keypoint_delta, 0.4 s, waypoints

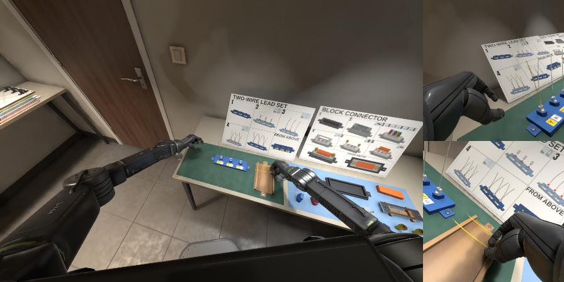R 314 669 344, -20 97 11, 7 -10 99, 1, tips 12 29 105, 14 49 105, 5 37 62, -8 34 55, -18 33 50. L -56 600 461, 68 73 10, -40 48 -78, 8, tips 13 -24 105, 13 -54 105, 5 -37 62, -8 -34 55, -18 -33 50. Base. Camera 696, 0 77 63, 100 0 0

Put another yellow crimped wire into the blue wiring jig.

R500507499500499507499500498t500500500i500500500m500500500r500500500l500500500 L500500500498502497502498503t501500500i500500500m500500499r500500500l500500500 B500500500
